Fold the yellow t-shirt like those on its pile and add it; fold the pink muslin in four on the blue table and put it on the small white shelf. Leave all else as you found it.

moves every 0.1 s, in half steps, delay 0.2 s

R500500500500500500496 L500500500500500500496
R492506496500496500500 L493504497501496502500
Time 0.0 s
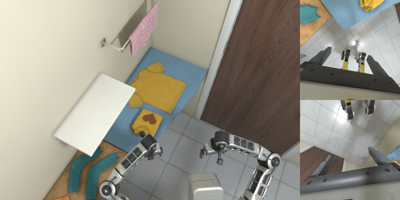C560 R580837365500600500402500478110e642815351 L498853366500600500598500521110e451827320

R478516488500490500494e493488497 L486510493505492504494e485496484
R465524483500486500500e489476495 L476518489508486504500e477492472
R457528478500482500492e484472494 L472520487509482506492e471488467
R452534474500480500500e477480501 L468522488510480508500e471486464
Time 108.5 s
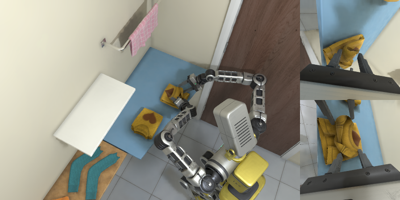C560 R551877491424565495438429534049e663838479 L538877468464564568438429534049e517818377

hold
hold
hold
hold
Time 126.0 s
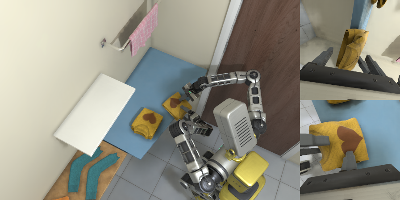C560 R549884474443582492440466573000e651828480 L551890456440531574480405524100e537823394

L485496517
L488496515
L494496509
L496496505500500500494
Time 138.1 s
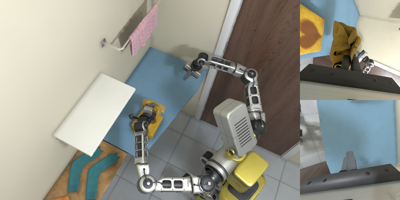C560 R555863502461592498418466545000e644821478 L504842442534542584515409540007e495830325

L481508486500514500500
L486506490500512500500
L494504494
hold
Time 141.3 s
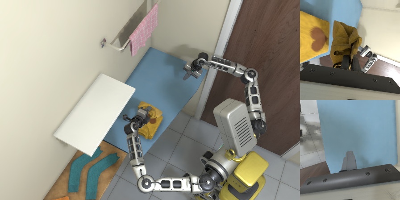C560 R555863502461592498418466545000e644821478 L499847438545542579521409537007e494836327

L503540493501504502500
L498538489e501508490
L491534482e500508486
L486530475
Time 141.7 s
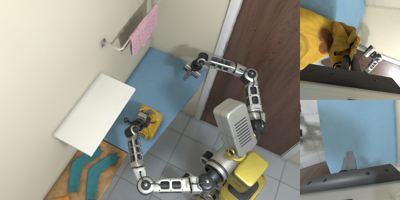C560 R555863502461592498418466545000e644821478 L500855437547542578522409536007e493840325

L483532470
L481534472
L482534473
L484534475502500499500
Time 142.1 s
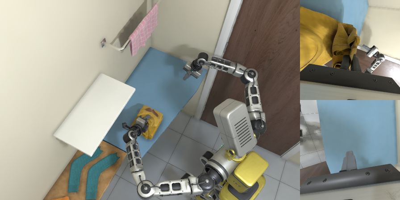C560 R555863502461592498418466545000e644821478 L497862432547542578522409536007e494842321

L485534477503502498500
L487534480503502498500
L487532484503500498500
L491528489503500498500
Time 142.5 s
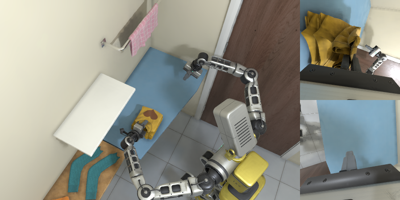C560 R555863502461592497418466545000e644821478 L493869427548540578521408534007e494846317

L496518493
hold
hold
hold
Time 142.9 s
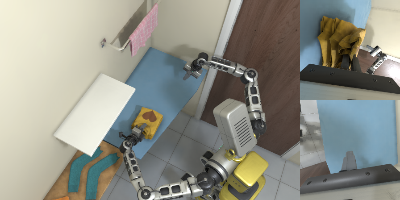C560 R555863502461592498418466545000e644821478 L492874425548538579520407532007e495850315

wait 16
L497504502
L493508504
L493508507
L494508506
hold
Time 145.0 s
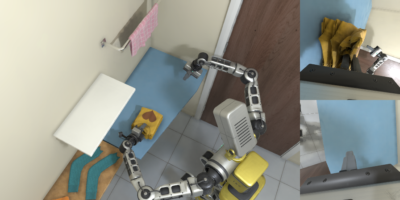C560 R555863502461592498418466545000e644821478 L491875425548538579520407532007e495850316

hold
hold
hold
L499498503500498500505
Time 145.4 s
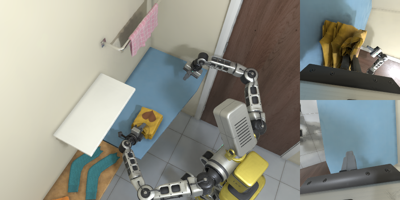C560 R555863502461592498418466545000e644821478 L491876426548538579520407532007e494850317

L501494504500498500513
L502494503
L501496502500500500505
L501494502
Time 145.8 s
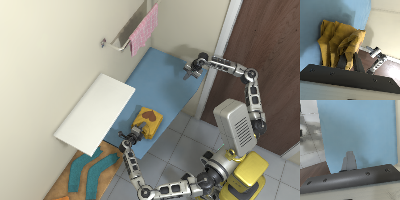C560 R555863502460592498418466545000e644821478 L491875426548538579519407532019e494850317

hold
L498496497
L495496492
L490496485
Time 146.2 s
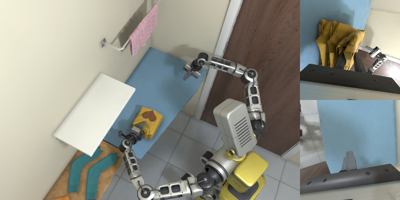C560 R555863502461592498418466545000e644821478 L491874426548538579519407532024e494850317

L490496481
L487496477
L485494477
L484494475
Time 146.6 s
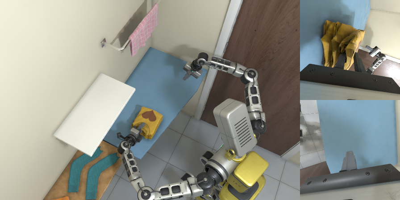C560 R555863502461592498418466545000e644821478 L489873423548538579519407532024e495850315

L484494475e503492486
L483492470e503490483
L482488469e503492483
L481484467e503492483
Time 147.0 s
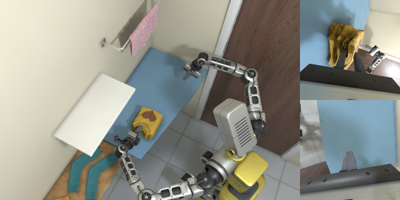C560 R555863502460592498418466545000e644821478 L485872417548538579519407532024e495849312

L482474469
L484466472
L486464475
L491476487
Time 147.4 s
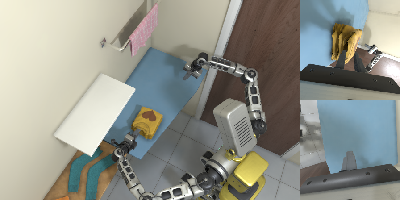C560 R555864502461592497418466545000e644821478 L482868411548537579519407532024e496847308

L497492495
hold
hold
R487496484497500499514 L501502502
R473494470492502498513
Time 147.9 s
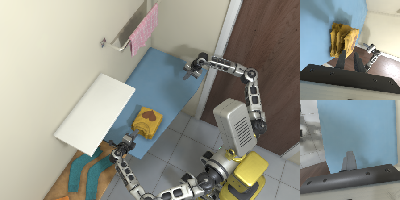C560 R555863502461592498418466545000e644821478 L480863408548538579519407532024e497846306

R462494460489504498500 L501504502
R458494458487504499509 L503504501502500499504
R453494450486504500500 L504504502
R448494446484506498520
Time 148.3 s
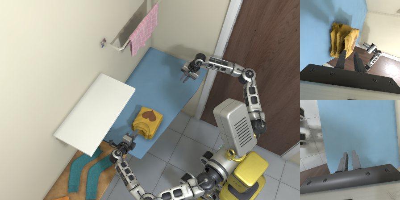C560 R550862497461592494418469548013e639820477 L480864408548537579519407532024e497846306

R443496439484506498500e450492485 L502504503
R439496437483506499531e446492483 L502506503502500499504
R437496434482506498500 L504506502
R436498432480506499515 L504504502
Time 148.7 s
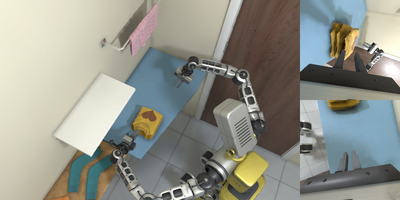C560 R539861485462591485420476554013e630819475 L481865409548537580519407531028e497846306

R436500432480506499500 L502504503
R436500432483508499506 L502504503500500500504
R437504434484506498500 L502506503502500499500
R441506436486506500505 L504506502
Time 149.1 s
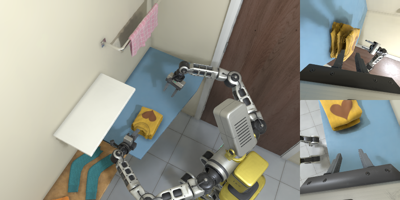C560 R528861473462589475422484560052e617820471 L481866409548536580518407531032e497847306

R444510441486506500500 L502506503
R447512444487506502507 L502506503502500499505
R450514449488504500500 L503506505
R455514453488504500500 L503504505
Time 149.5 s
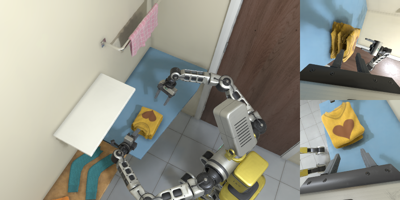C560 R513862457462586466425493566063e605823465 L482867410548535580518406530036e497847306

R462512460490504499500 L503504505502500499500
R468512466493504500500 L502506503502500499504
R476518475 L502506503
R485524484 L502504503502500499500
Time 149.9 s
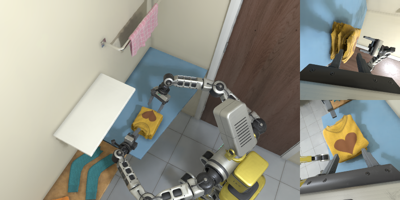C560 R503865447461583460427499568070e596827458 L483868411549534581517406529041e497848307

R493526493 L502504503
R498524497 L501504504
R500522500 L501504504502500499500
R499520503 L502504503502500499505
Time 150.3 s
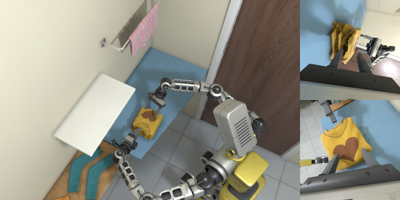C560 R500870443461582459428500569070e593829456 L483869412549532581516405528045e497849307

R501518502 L501504502
R500516500 L501502502
R500512500 L501502502
R500508500 L501502502502500499500
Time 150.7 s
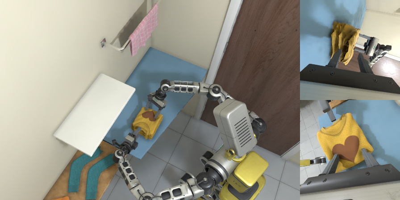C560 R500874443460582459428500569070e593831457 L483870412549532581516405527050e496849308

R500506500 L501502502
hold
R500504500
hold
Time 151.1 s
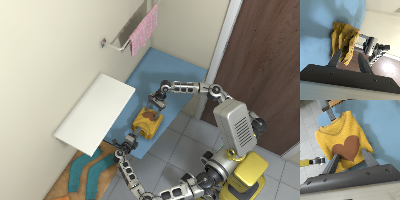C560 R500875443460582459428500569070e593832457 L484870413549531581516405526050e496850308

L501500502
L510502512
L518502524
L524502532
L525502534
L524502537
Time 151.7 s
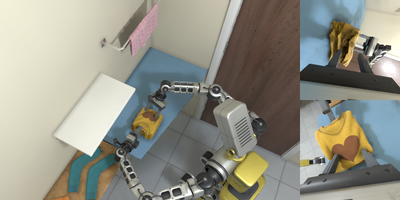C560 R500875443460582459428500569070e593832457 L486870415549531582516405526050e496850309

L524502540
L518502538
L512504537
L500504533500498500500
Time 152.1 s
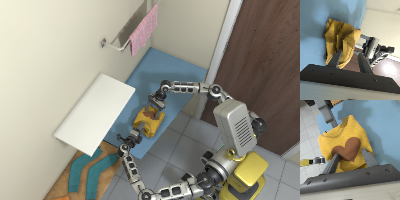C560 R500875443460582459428500569070e593832457 L490870422549531582516405527050e495850313

L490504528500494500500
L480502520500492500500
L478502514500492500500
L477502513501492502500
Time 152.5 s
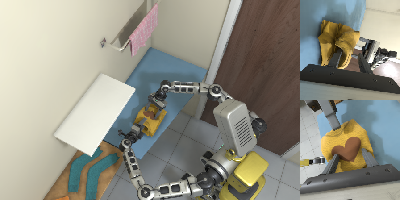C560 R500875443460582459428500569070e593832457 L491870429548531582515405527050e494851318

L475502514501492502500
L475502514500492500500
L477502513500492500500
L477502513500492500500
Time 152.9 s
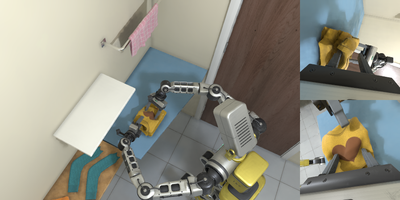C560 R500875443460582459428500569070e593832457 L486871432543531585514405528050e494851320

L475502514500492500500
L475502514500492500500
L478500514500492500500
L478500514501492502500
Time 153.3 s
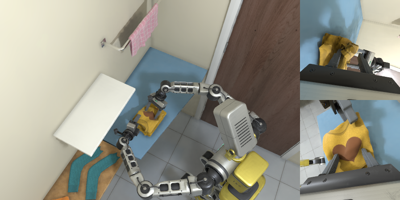C560 R500875443460582459428500569070e593832457 L481871434539531587512405529050e494851323

L477502513501492502500
L479502511500492500500
L478502514500492500500
L478502514500492500500
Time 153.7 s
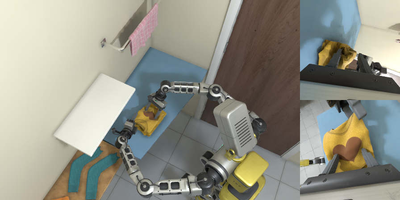C560 R500875443460582459428500569070e593832457 L477870437534531589511405529050e494852325

L479502511500492500500
L487500509
hold
hold
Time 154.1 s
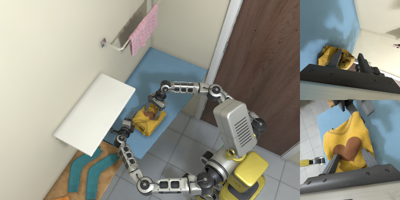C560 R500875443460582459428500569070e593832457 L473871439529531590509405530050e494852328

hold
hold
hold
L492496503
L486490507500498500500
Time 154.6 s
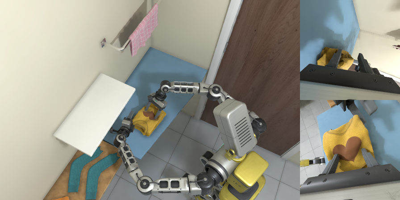C560 R500875443460582459428500569070e593832457 L472871440528531591509405530050e494852328

L481488510500494500500
L475488509500492500500
L470488505500492500500
L471486503500494500500
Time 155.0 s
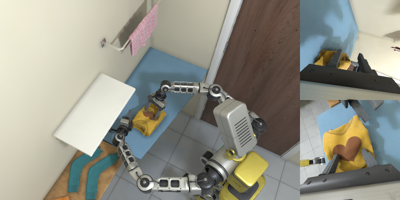C560 R500875443460582459428500569070e593832457 L469869442526531592508405530050e493851330

L482490502
L494496502
hold
hold
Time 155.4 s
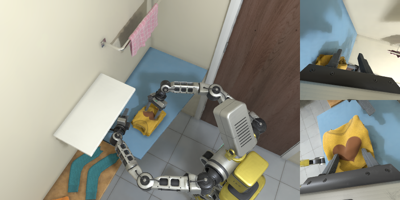C560 R500875443460582459428500569070e593832457 L464866442523531592507405530050e493850333

R500490500e499488496 L500496500497496495500
R501478502 L500492500492494488500
R501466502 L500486500489494483500e499476503
R502464503 L500486500490492481500e498476504
R503466505 L502484499489492479500e498474501
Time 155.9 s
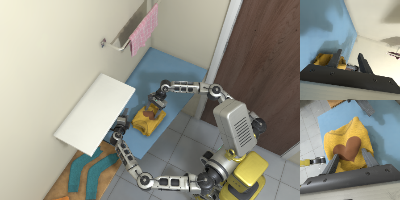C560 R500874443460582459428500569070e593830457 L464866442522532592504405532050e493849332

R504474509500500500504 L503484498486490478504
R506484513501498497500 L504482499485490477500
R509494513502498496505 L507484500486490475500
R514500517507498496500 L507486500485488474500
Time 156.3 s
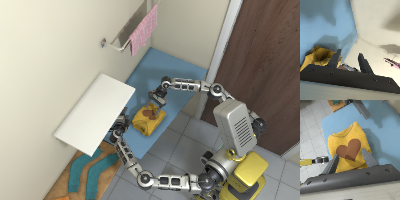C560 R500867445460582459428500569074e593827456 L464862442521537590486410541054e493843333

R518502524508498495505 L509486499483488470500
R520504527507498493500 L511486498482488469500
R524506530506498494505 L512490497482488469506
R527506535506498494500 L513494498482486469500
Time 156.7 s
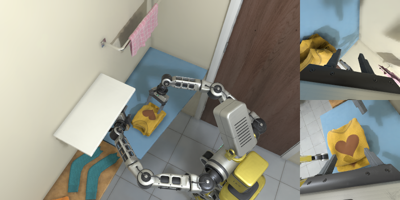C560 R503866448464585462427500568084e594826456 L466859442522543587465420549054e493838334

R530508538506498494505 L516498499480486470500
R530510538506498494500 L518502498478484474500
R531512537507498496506 L521502498477480477503
R530510535507498496500 L527502497476478478500
